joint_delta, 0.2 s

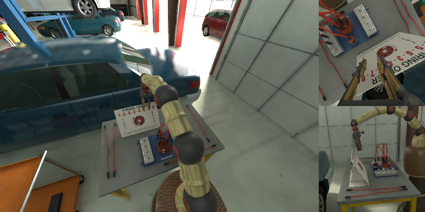R joints -3 41 19 54 6 76 28, 746 59 294, -17 9 -98, 46 89 0, 36. Torso joints 388. Base. Camera 59 166 1013, 66 -23 -72, -32 -95 0

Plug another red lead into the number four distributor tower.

R448490496492467460498500
